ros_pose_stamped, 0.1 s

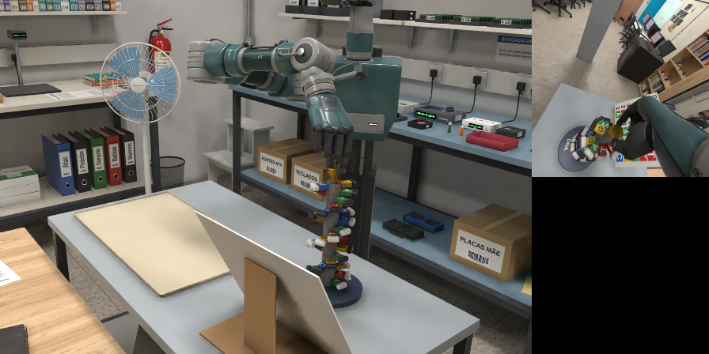R 573 4 1134, 0 0 -100, 85 52 0, 12, tips 12 28 125, 17 66 125, 7 44 69, -10 42 62, -22 41 56. Base. Camera 1581 106 1457, -92 -22 -33, -24 97 2
pose: {position: {x: 0.5734, y: 0.0045, z: 1.1336}, orientation: {x: 0.488, y: 0.873, z: 0.001, w: 0.002}}
gripper: {position: 0.0119}
thumb: {thumb_x: 0.0124, thumb_y: 0.0283, thumb_z: 0.1245}
index: {index_x: 0.0167, index_y: 0.0659, index_z: 0.1253}
middle: {middle_x: 0.0066, middle_y: 0.0445, middle_z: 0.0691}
ring: {ring_x: -0.0101, ring_y: 0.0421, ring_z: 0.0618}
little: {little_x: -0.0218, little_y: 0.0408, little_z: 0.0555}
base: {forward: 0.0000, left: 0.0000, turn_left: 0.000}

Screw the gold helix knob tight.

pose: {position: {x: 0.5732, y: 0.0046, z: 1.1334}, orientation: {x: 0.489, y: 0.872, z: 0.000, w: 0.002}}
gripper: {position: 0.0127}
thumb: {thumb_x: 0.0148, thumb_y: 0.0258, thumb_z: 0.1235}
index: {index_x: 0.0148, index_y: 0.0684, index_z: 0.1248}
middle: {middle_x: 0.0066, middle_y: 0.0444, middle_z: 0.0683}
ring: {ring_x: -0.0102, ring_y: 0.0420, ring_z: 0.0611}
little: {little_x: -0.0213, little_y: 0.0409, little_z: 0.0551}
